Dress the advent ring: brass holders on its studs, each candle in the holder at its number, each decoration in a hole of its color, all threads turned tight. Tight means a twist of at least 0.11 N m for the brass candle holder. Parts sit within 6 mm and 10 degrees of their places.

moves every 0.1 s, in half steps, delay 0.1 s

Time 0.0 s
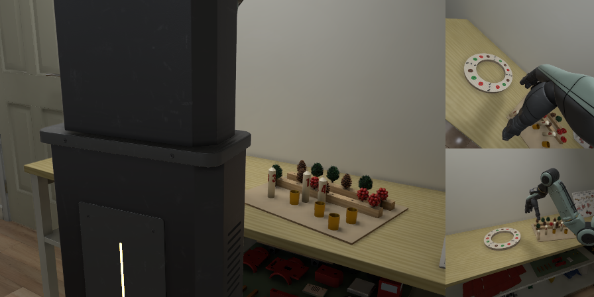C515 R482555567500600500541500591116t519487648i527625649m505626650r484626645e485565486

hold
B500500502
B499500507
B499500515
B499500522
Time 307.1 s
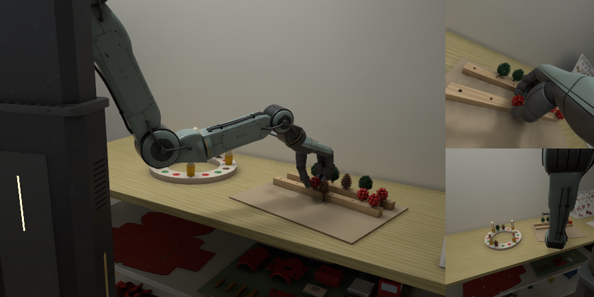C515 R571612571514599507589484544028t519532649i531579650m508579650r487548580e459572518

Rt500504499i499500500m500498499
Rt501509498i499500499m500495499r500500498
Rr500500496
Ri500498499
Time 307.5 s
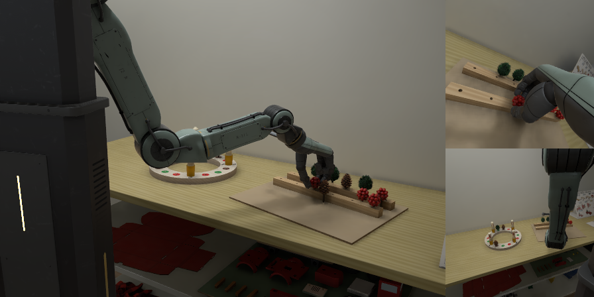C515 R571613571514599507589484544027t520533648i530579650m508579650r487548578e459572518

R500496500t500508499r500500496
R500482500r500500497
R500466502m500495498r500500497
R493452503t500508498r500501497
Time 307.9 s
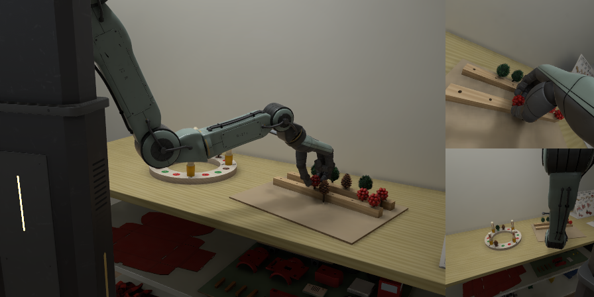C515 R571609571514599507589484544027t520534649i531579649m508579650r487548573e460571518

R483448507500496500500t500509498i500497500m500494498r500501497
R458458519500492500500r500501497
R434472529500488500500t500510497i499496499r500501497
R416482538500484502500
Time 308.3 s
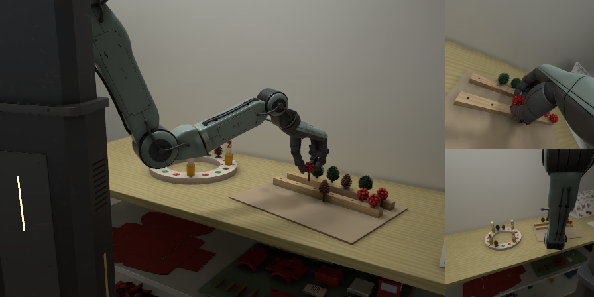C515 R563600575514599508586484548026t519534649i531578650m508579650r487550569e456573518

R405490542500480502500r500501498
R401494544500478500500r500502499
R399496543500478500500
R399496545502478502500
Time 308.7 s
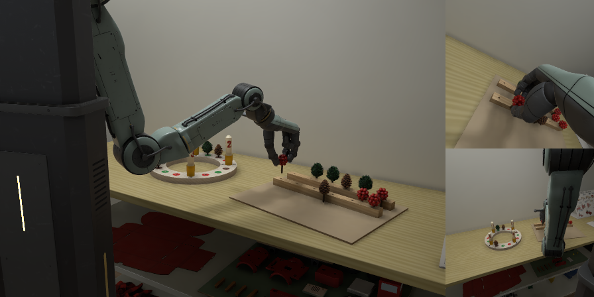C515 R541598584513599509578484561026t519534648i530578649m508579650r487552568e444576515

R401496546502476502500
R401496544500476502500
R401496544500476502500
R401496546500474502500
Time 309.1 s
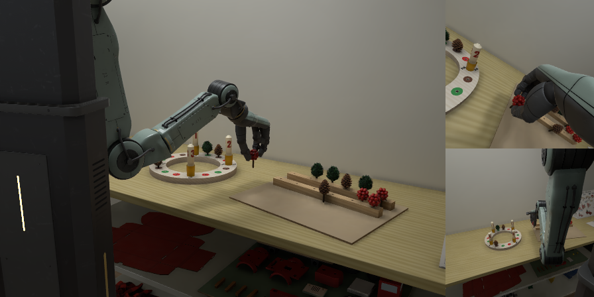C515 R519597594511599511566484573026t519534648i530578649m508579650r487552568e435578512

R401496546500472502500
R401496544502472502500
R403500542502472502500
R414506540500474502500
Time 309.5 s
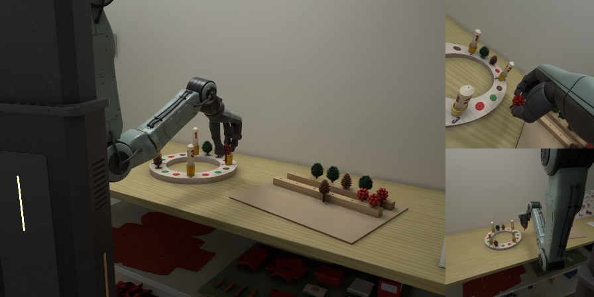C515 R498596603509599513550484585026t519534648i530578649m508579650r487552568e429578508

R429514532500478502500
R454526520502486502500
R478532510
R491522503
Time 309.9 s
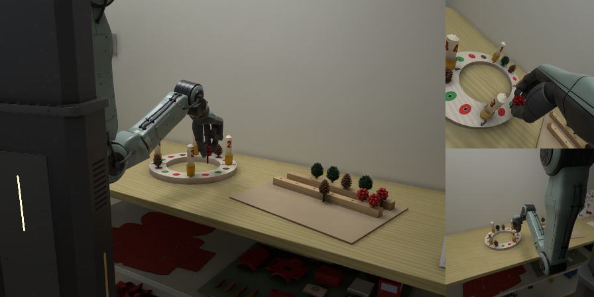C515 R487601608506599514540485590026t519534648i530578649m508579650r487552568e427579506

hold
R500502500500498500500
hold
hold
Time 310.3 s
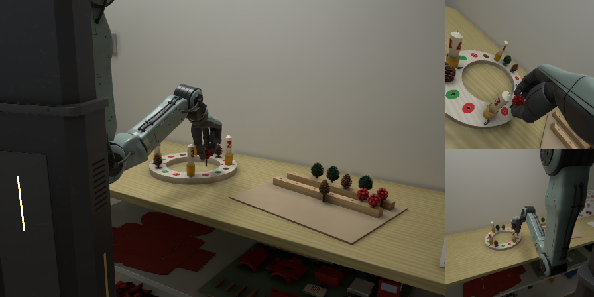C515 R486602608506599514540484590026t519534648i530578649m508579650r487552568e426579506

R500512500
R498524500500500502500
R498526500
R500522500
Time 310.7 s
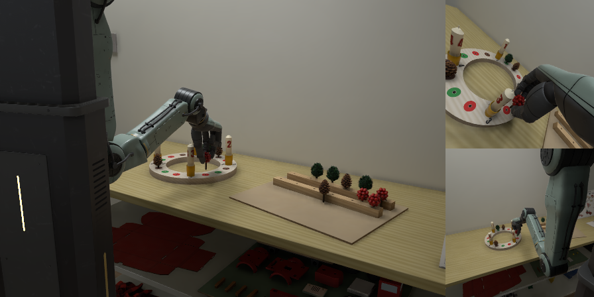C515 R486606608505599514540485591026t519534648i530578649m508579650r487552568e426579505

R500520500
R500516500
R500512500
R500510500t501509498i500497499m500493497
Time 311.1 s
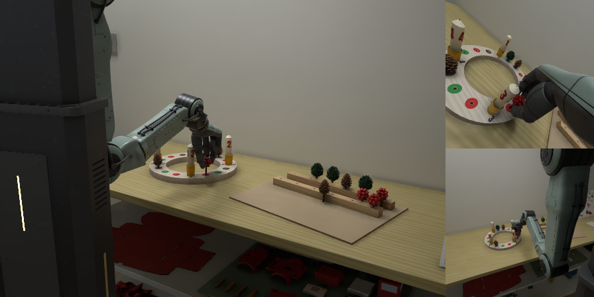C515 R486609608505599514540485591026t519534648i530578649m508579650r487552568e425579504

R500506500
hold
hold
R500508500
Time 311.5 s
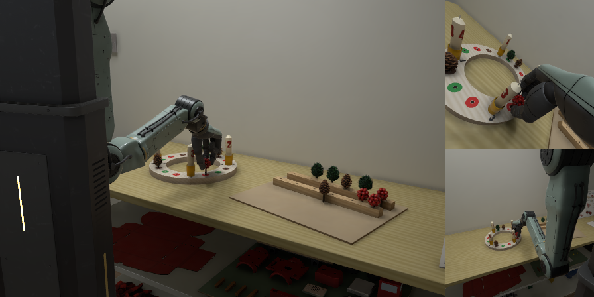C515 R486610608505599514540485591026t520533648i531578649m508579649r487552568e425579504

R500514500
R500514500
R500510500t500507499i500498500m500495499
R500506500t500503500i500499500m500498500
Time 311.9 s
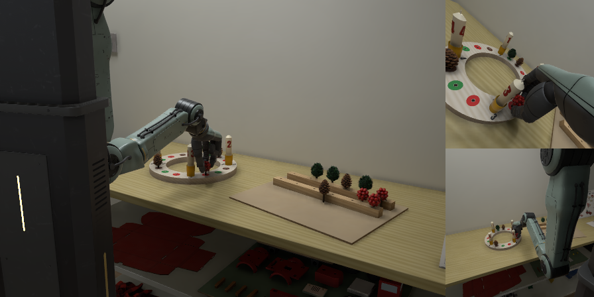C515 R486613608505599514540485591026t520533649i531578649m508579649r487552568e425579503

R500504500t500500499i500501500m500501500
Rt500500499
Rt500499500i500501500
Ri500501500m500501500
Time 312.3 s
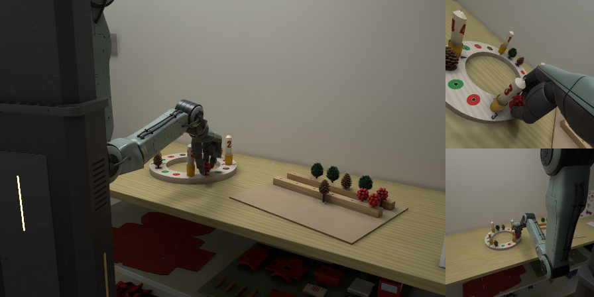C515 R486613608505599514540485591029t520532648i531579649m508580650r487552568e425579503

Rt500497500i500503500m500503500
Rt500496500i500504500m500504500
Rr500499502
Ri500502500m500502500r500498506
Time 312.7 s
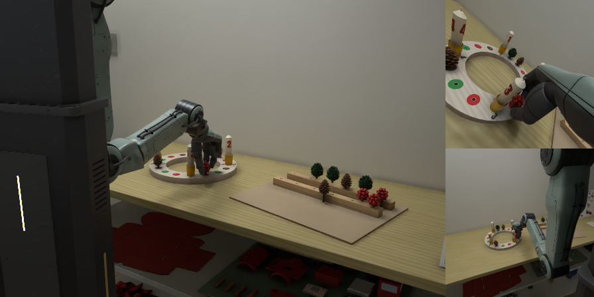C515 R486613608505599514540485591037t520528649i531583649m508584650r487552568e425579503

Ri500502500r500499506
R500492500m500501500r500499507
R502474500r500499506
R512462500500504500500t500497500i500503500m500503500r500498505
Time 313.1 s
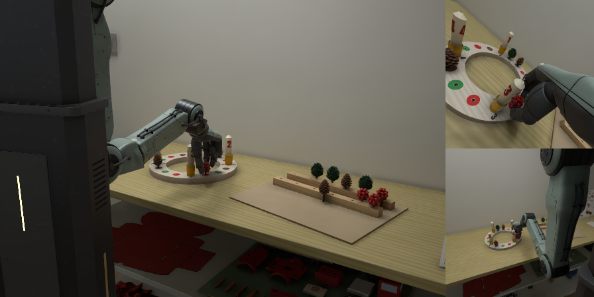C515 R486611608505599514540485590039t519527649i531585649m508585650r487550577e425579504

R533460496500508500500t500494500i500507501m500507500
R556466493500512500500t500493500
R579474491500518500500
R591482487500520500500t500498500
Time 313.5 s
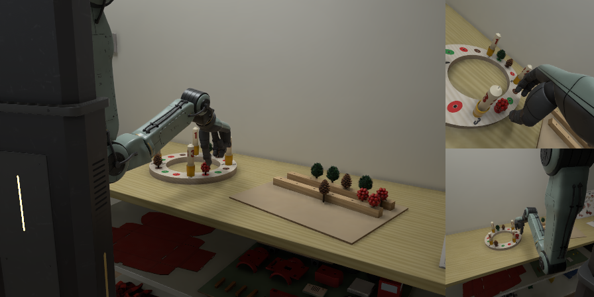C515 R498603607507599514548484586052t519521649i531591650m508592650r487548579e430578509

R598488486500520500500
R600488487500520500500
R600490487498518498500
R600490487498518498500
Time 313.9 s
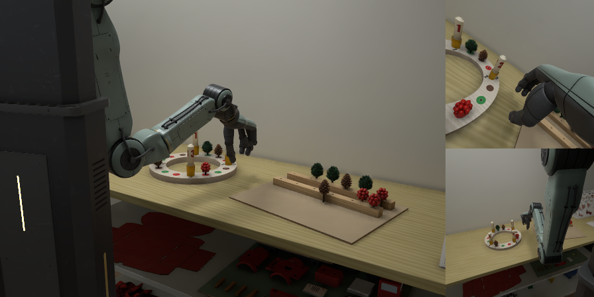C515 R520601604508599513560485579053t519520649i531591650m508592650r487548579e440577516

R599490489500518498500
R599488489500516498500
R600488487498516498500
R600488487498516498500
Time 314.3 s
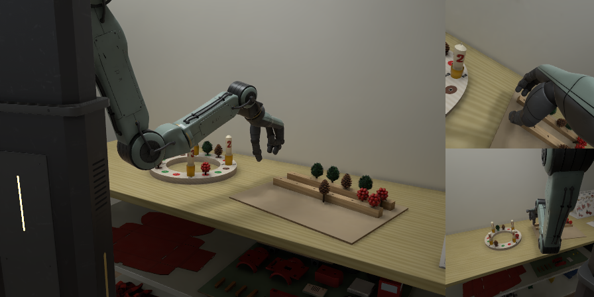C515 R542599601510599511569485570053t519520649i531591650m508592650r487548579e452573523

R600490487500514498500
R600490487500514498500
R599492489500514498500
R593496490500512498500
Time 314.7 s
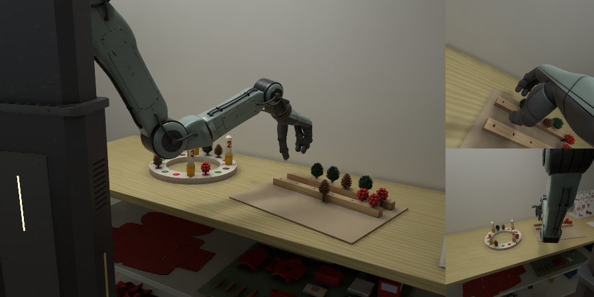C515 R564597599511599510577485563053t519520649i531591650m508592650r487548579e466567528

R579502491500508498500
R560512492498506498500
R535524496498504498500
R514524498
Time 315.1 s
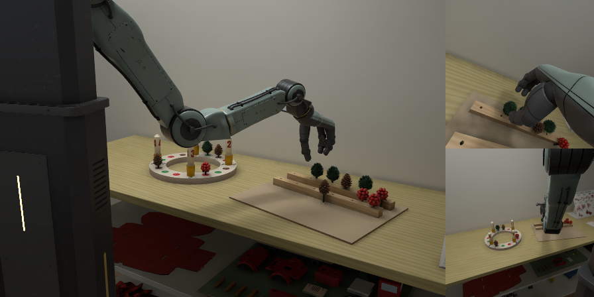C515 R578599597511599509580486559053t519520649i531591650m508592650r487548579e475561530

R502514500500502498500
hold
hold
hold
